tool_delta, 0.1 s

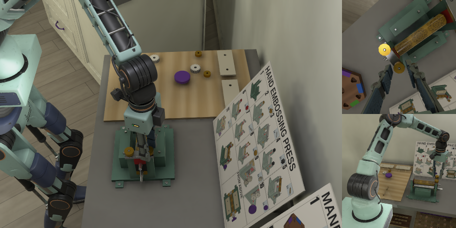R -92 892 650, 0 100 0, 34 0 94, 36. Base. Camera 1046, -3 76 65, 100 3 0

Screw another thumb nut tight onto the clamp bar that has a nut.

R500500501500500464500 B500500500
